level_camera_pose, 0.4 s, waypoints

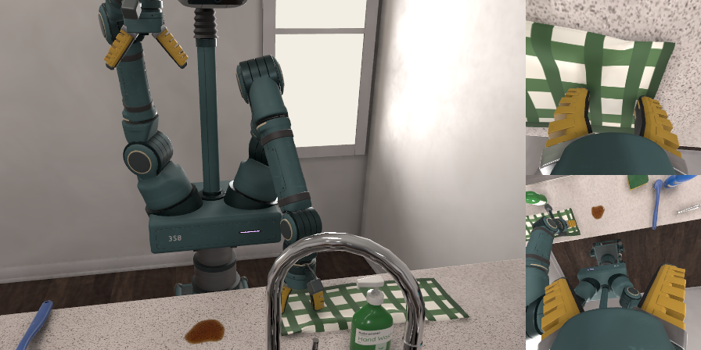R -213 104 836, 0 100 0, -98 0 -19, 87. L 80 612 809, 0 100 -1, -99 0 -15, 59. Camera 625, 0 35 94, 100 0 0
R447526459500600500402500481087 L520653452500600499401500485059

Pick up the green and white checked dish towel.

L520654452500600500401500485050
